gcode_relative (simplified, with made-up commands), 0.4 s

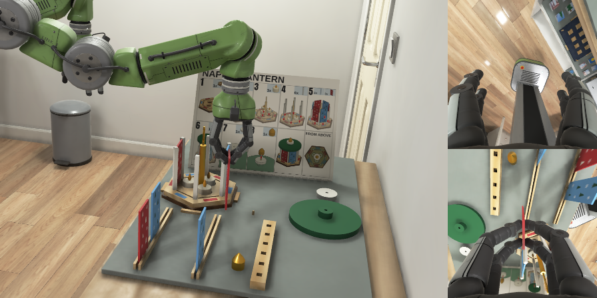R 515 -402 198, 0 0 -100, -88 48 0, 0, tips 18 -5 146, 18 9 146, -18 9 146, -18 -5 146. L 346 171 221, 0 0 -100, 20 -98 0, 126, tips 18 74 147, 18 -74 147, -18 -74 147, -18 74 147. Base. Camera -70 -1344 657, 48 79 -37, 87 -49 7

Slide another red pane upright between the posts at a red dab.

T1 G91 G1 X74.8 Y66.7 Z-0.2 A-0.3 B0.3 C12.8 S0.0
